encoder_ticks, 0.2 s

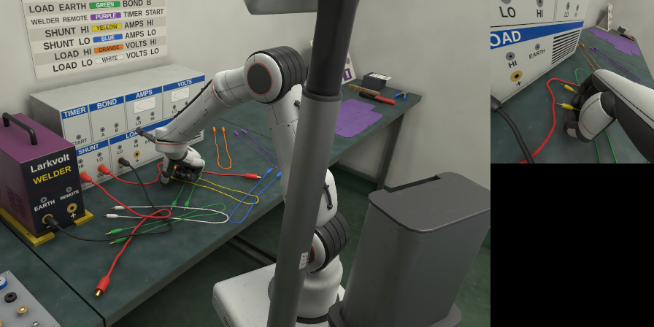R joints -22 20 115 -75 42 123, 662 123 -2, 27 18 -95, 57 -82 1, 7, tips 24 45 154, 25 86 157, 9 61 103, -14 57 93, -31 56 83. Torso joints 410. Base. Camera -440 486 717, 75 -44 -49, -47 -88 8
1801,2272,3359,1195,2531,3450,7,24,45,154,25,86,157,9,61,103,-14,57,93,-31,56,83,410,0,0,2048

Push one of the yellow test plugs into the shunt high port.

1798,2280,3348,1197,2534,3447,0,25,52,152,26,80,155,9,62,101,-14,58,90,-30,56,81,410,0,0,2048
